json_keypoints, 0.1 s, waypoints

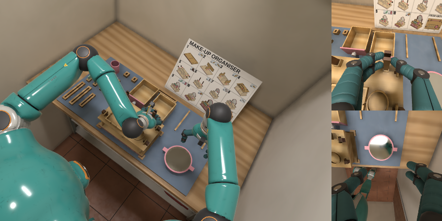R 545 -184 255, -1 -1 -100, 36 -93 0, 83, tips 0 -51 146, 12 49 147, -12 49 147. L 540 46 173, 71 24 -67, 32 -95 -1, 12, tips 0 16 145, 12 -13 147, -12 -14 146. Base. Camera 136 -274 1020, 46 30 -84, 74 -64 17
{"right": {"points": [545.6, -183.4, 375.1, 526.4, -136.2, 254.9, 563.3, -232.1, 255.3], "thumb": [0.0, -50.7, 145.9], "index": [11.5, 49.2, 147.1], "middle": [-11.5, 49.0, 147.5]}, "left": {"points": [455.5, 16.4, 252.7, 545.3, 30.5, 172.7, 535.1, 60.9, 173.0], "thumb": [0.0, 15.6, 145.1], "index": [11.5, -13.0, 146.8], "middle": [-11.5, -14.0, 146.3]}, "base": [0.0, 0.0, 0.000]}

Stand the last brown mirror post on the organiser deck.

{"right": {"points": [546.8, -175.0, 325.2, 502.3, -116.9, 205.2, 590.4, -233.5, 205.1], "thumb": [0.0, -74.1, 146.4], "index": [11.5, 73.6, 147.1], "middle": [-11.5, 71.5, 147.5]}, "left": {"points": [455.2, 17.3, 260.2, 546.8, 25.6, 180.3, 533.7, 65.9, 180.6], "thumb": [0.0, 19.8, 145.1], "index": [11.5, -19.6, 146.8], "middle": [-11.5, -17.8, 146.3]}, "base": [0.0, 0.1, 0.000]}
